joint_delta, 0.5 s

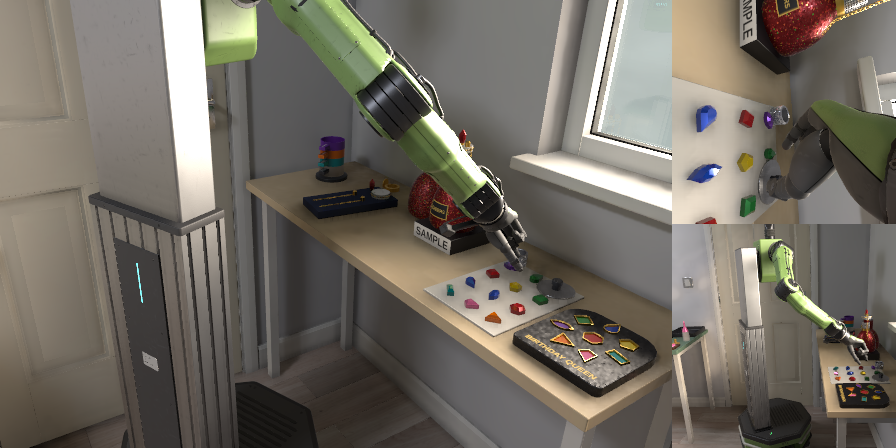R joints -34 56 78 -4 16, 320 -580 838, 20 -55 -81, 93 36 -1, 27, tips 15 18 125, 15 77 125, 6 44 73, -10 40 65. Torso joints 829. Base. Camera -770 -859 1378, 76 51 -41, 56 -83 2

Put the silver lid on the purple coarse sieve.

R641446393475403497t500501500i500498500m500500500r500500502 B500500500
